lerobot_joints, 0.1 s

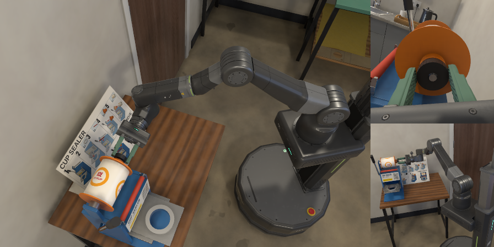R joints 12 69 39 96 71 -134, 856 47 345, 53 85 0, 77 -48 42, 43. Torso joints 483. Base. Camera 743 548 1296, -12 -52 -84, -98 21 1
{"j1.pos": 12.4, "j2.pos": 68.6, "j3.pos": 39.4, "j4.pos": 96.3, "j5.pos": 71.2, "j6.pos": -134.1, "grip.pos": 39, "t1.pos": 483.4, "forward.pos": 0.0, "left.pos": 0.0, "turn_left.pos": 0.0}

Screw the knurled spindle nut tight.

{"j1.pos": 12.4, "j2.pos": 68.5, "j3.pos": 39.6, "j4.pos": 96.4, "j5.pos": 71.2, "j6.pos": -134.1, "grip.pos": 8, "t1.pos": 483.3, "forward.pos": 0.0, "left.pos": 0.0, "turn_left.pos": 0.0}
